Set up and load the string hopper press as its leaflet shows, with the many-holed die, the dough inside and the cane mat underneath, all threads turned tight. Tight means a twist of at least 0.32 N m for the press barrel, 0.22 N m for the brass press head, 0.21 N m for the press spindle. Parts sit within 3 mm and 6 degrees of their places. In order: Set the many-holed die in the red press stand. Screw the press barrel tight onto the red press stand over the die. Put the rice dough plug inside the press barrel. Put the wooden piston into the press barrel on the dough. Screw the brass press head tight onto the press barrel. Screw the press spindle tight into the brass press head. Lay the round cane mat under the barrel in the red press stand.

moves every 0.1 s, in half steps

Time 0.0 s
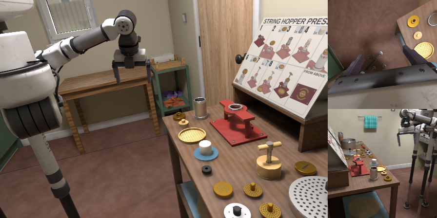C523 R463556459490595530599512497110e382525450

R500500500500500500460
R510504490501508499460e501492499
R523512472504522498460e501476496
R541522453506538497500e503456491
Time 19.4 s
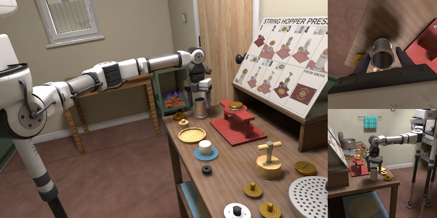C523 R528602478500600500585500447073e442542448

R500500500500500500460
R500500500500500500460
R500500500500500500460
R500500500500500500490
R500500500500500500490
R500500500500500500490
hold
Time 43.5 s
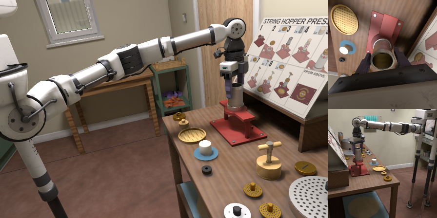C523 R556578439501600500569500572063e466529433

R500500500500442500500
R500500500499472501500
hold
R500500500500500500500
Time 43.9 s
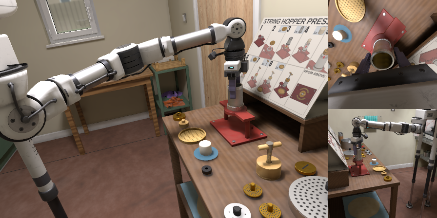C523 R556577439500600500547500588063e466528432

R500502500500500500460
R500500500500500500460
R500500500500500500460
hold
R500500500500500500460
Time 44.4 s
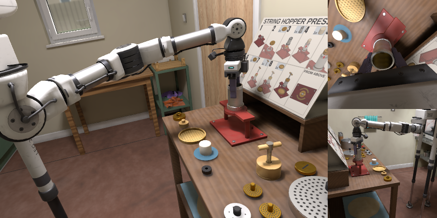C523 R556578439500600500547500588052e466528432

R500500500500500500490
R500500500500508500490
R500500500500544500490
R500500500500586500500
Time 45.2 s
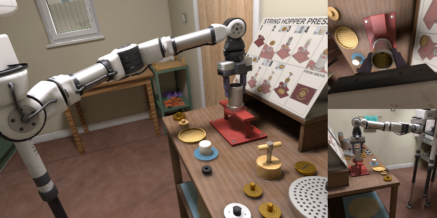C523 R556578439500600499599500517052e466529432

R500500500501610499500
R500500500501610499500
R500500500501612499500
R500500500501612499500
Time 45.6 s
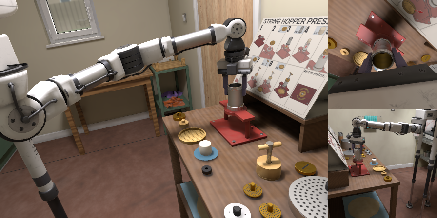C523 R556578439500600499580500441052e466529432

R500500500501612499500
R500500500501612499500
R500500500501610499500
R500500500501610501500
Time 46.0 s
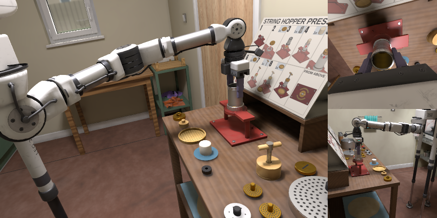C523 R556578439500600499513499401052e466529432

R500500500501612501500
R500500500503612500500
R500500500501610499500
R500500500501610499500
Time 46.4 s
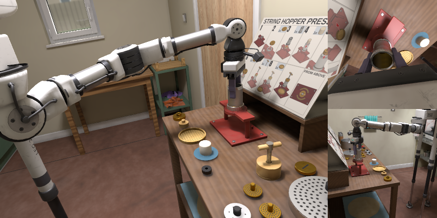C523 R556578439500600499438499422052e466529432

R500500500501612499500
R500500500501612499500
R500500500501612499500
R500500500501612499500
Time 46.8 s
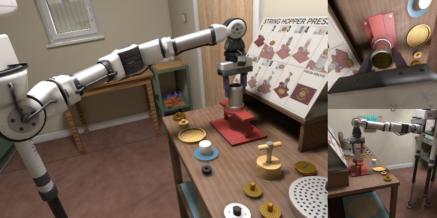C523 R556578439500600499400500491052e466529432

R500500500501612499500
R500500500501606499500
R500500500501580499500
R500500500501552499500
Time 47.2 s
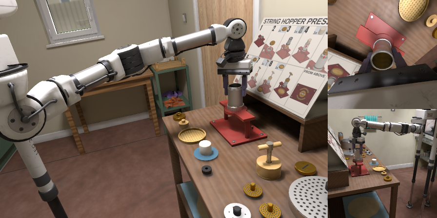C523 R556578439500600499419500559052e466529432

R500500500501536499500
R500500500501534499500e500506503
R500500500500524500500
hold
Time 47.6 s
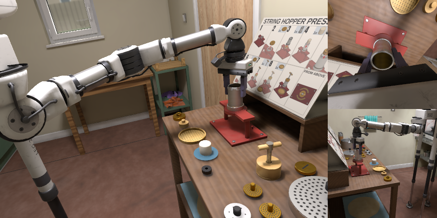C523 R556578439500600500433500574053e466530432

hold
R500500500500512500500
R500500500500522500500
hold
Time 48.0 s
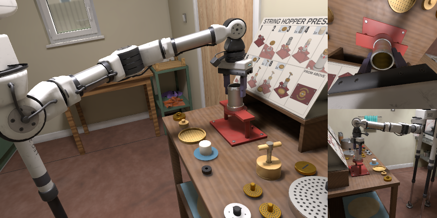C523 R556578439500600500438500579052e466530432

R500500500500508500500
hold
hold
R500500500500512500500
R500500500500522500500
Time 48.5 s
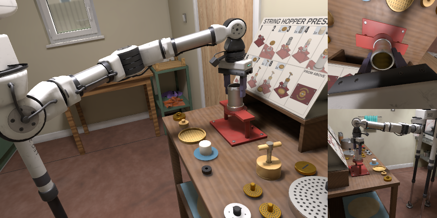C523 R556578439500600500442500581053e466530432

hold
R500500500500508500500
hold
hold
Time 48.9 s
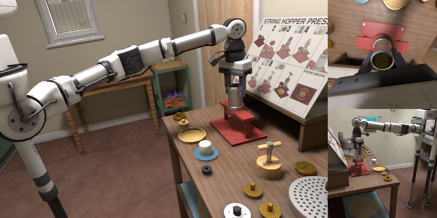C523 R556578439500600500448500585052e466530432

R500500500500510500500
R500500500500518500500
R500500500500516500500
hold
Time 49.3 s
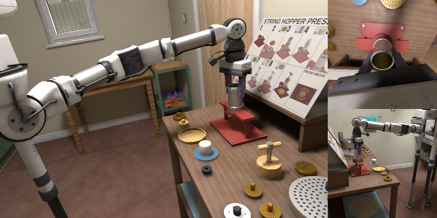C523 R556578439500600500454500589052e466530432

hold
R500500500500504500518
hold
hold
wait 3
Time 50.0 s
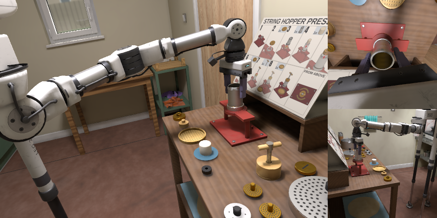C523 R556578439500600500455500589069e466530432

hold
hold
hold
hold
R499474499
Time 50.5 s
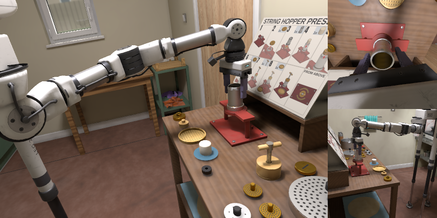C523 R556578439500600500456500590070e466530432

R499448499
R500426500
R494424497500496500488
R470446483495468506500
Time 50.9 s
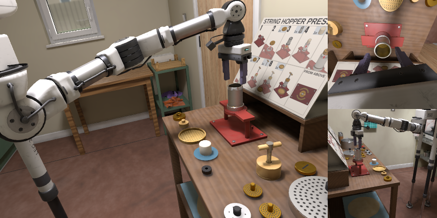C523 R555563438500600499453501588070e467523430

R441478466491436513500e461486530
R424512456485416516500e439496547
R415534450481406515500
R415546448476402513500
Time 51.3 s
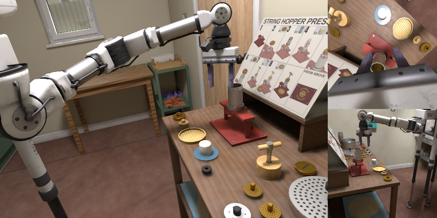C523 R539566429494599487411501545058e455522439

R421546447475400509500
R430544448473400502500
R442542451473402499500
R455544455473402497500
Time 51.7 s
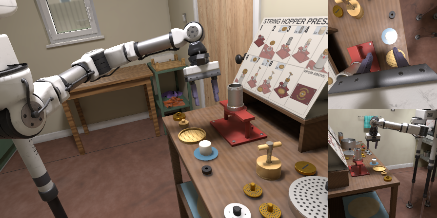C523 R526575419509595469403501475058e434531451

R465544459474400492500
R472544463477400487500
R479542467481402482500e399534515
R485540472485408481500
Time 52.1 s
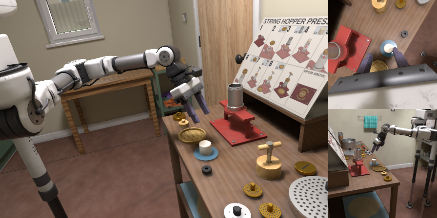C523 R520583412540588474443501418058e413538456

R489536476488412481500
R492538479492414479500
R495536482496412477500e500616492
R497532486499416477500e522626491
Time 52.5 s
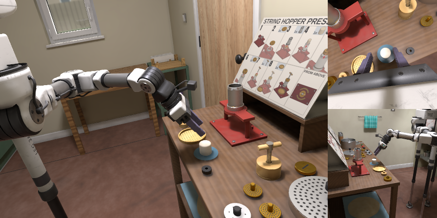C523 R519591407561579502502500400058e406546455

R498528490501422479500e546578489
R497518494502444486500e545532493
R497508497501472493500e527518495
hold
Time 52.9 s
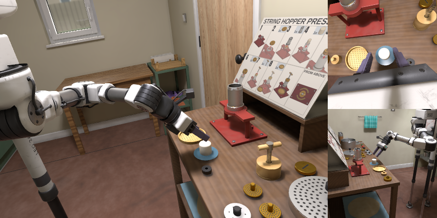C523 R518594406563574523534499406058e413558454

hold
R500502500500500500500
hold
hold
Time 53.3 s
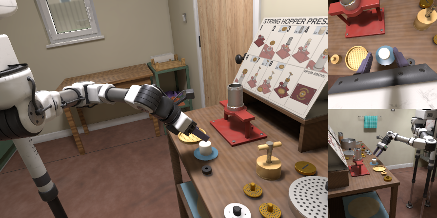C523 R518594406563574523534499406058e413558453

R507514501
R514530502
R516540504
R513538504
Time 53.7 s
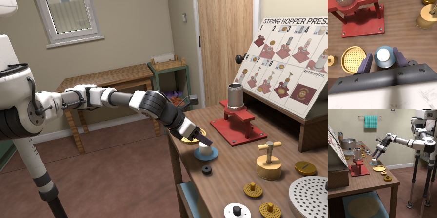C523 R521601407563574523534500406058e414561453

R507532501
R503526500
R500516500
hold
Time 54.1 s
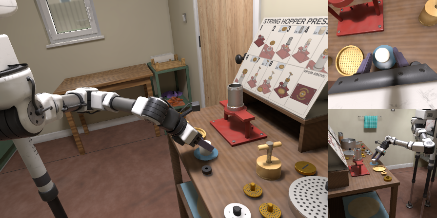C523 R521605407563574523534500406058e414564452

hold
hold
R500500500500500500475
hold
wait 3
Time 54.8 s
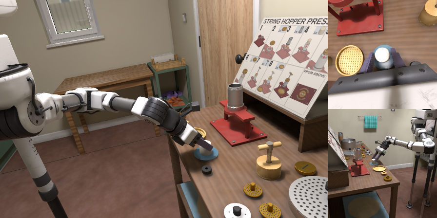C523 R521605407563574523534500406040e414564452

hold
hold
hold
hold
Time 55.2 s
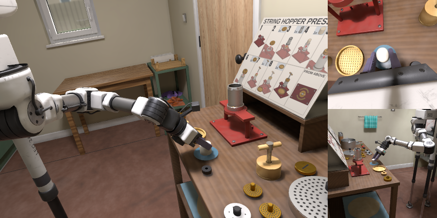C523 R521605407563574523534499406034e414564452

hold
R503472503
R507442507
R522420523500498500500
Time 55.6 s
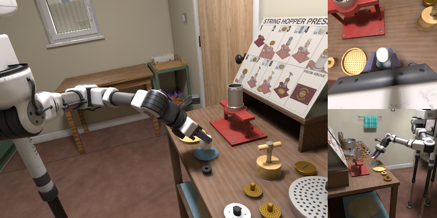C523 R522597408563574523534499406034e415561453

R537412543500494500500
R548408554500492500500e530440506
R550406558500492500500
R550406558500494500500
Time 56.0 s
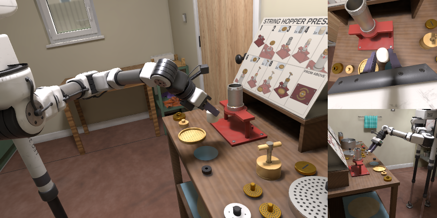C523 R532578419562574526539500408034e421549454

R550406558500494500500
R548410554501494499500
R544418550501494499500
R534434540
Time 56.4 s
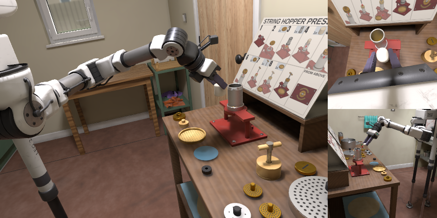C523 R542561430560574528543500410034e427539453

R525452529500496500500
R513474515
hold
hold
hold
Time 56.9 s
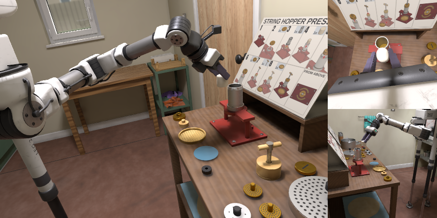C523 R545556433560574529544500410034e429535453

R520502511
R540504521
R552504527
R550504525
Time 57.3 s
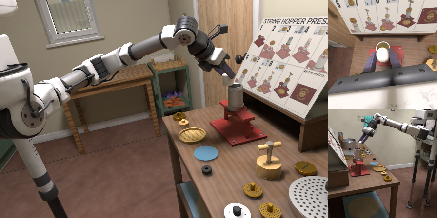C523 R551557436560575529544500410034e434535451

R540508521
R527516515
R514524508
R504528501
